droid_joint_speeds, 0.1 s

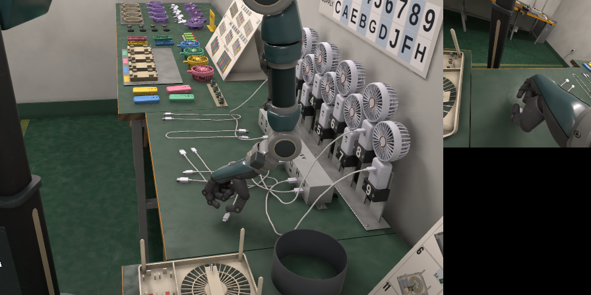R joints 11 86 -97 79 -8 46 27, 46 -452 835, -24 5 -97, 22 98 0, 5, tips 17 32 107, 18 62 108, 6 44 74, -10 40 66, -22 39 59. Torso joints 879. Base. Camera -738 -602 1470, 85 17 -51, 22 -97 4

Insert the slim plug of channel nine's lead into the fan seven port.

[-0.05, -0.17, -0.01, -0.21, 0.12, 0.04, -0.08, 0.94, 0.000, 0.000, 0.000, 0.000, 0.000, 0.000, 0.000, 0.000, 0.000, 0.000, 0.000, 0.000, 0.000, 0.000, 0.000, 0.001, 0.000, 0.000, 0.00]
